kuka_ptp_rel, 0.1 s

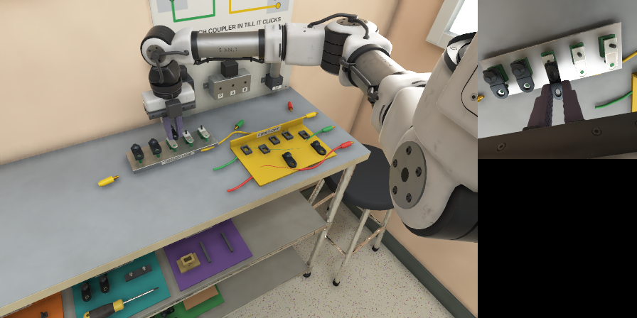R joints 23 85 -95 92 -96 86 -120, 740 217 78, 0 -1 -100, 17 -99 1, 15. Torso joints 688. Base. Camera 134 255 561, 68 -24 -69, -30 -95 3

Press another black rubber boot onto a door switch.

PTP_REL {A1 -0.22, A2 -0.01, A3 -0.08, A4 -0.31, A5 0.07, A6 0.09, A7 -0.28}
GRIP(0.0)
